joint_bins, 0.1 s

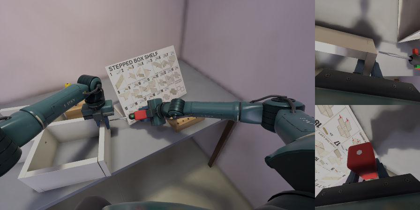R joints 56 47 -81 91 -135 21 144, 585 -147 79, 65 49 -59, -71 9 -70, 42. L joints 74 0 -83 41 -104 86 33, 572 28 84, -6 1 -100, -14 -99 0, 18. Torso joints 403. Base. Head -22 42. Camera 107 -31 577, 69 -28 -67, -37 -93 0

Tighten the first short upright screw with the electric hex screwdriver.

130 131 127 129 131 127 126 74 128 128 128 129 128 128 128 0 128 128 128 128 128 128
